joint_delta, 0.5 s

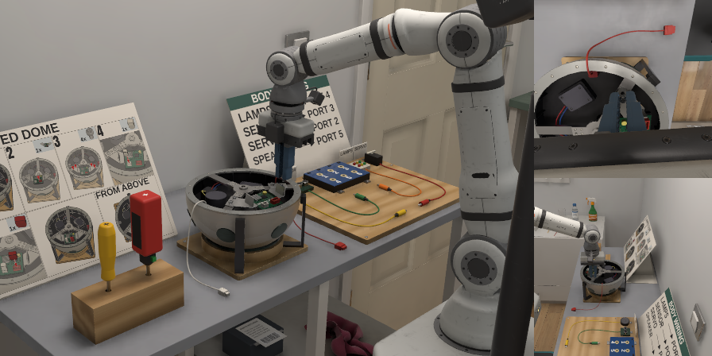R joints -14 7 107 0 66 -81, 487 103 167, 1 0 -100, -100 -8 -1, 8. Torso joints 387. Base. Camera -587 1224 795, 65 -65 -38, -70 -72 3

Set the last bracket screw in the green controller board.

R500505510500485500492 B500500500
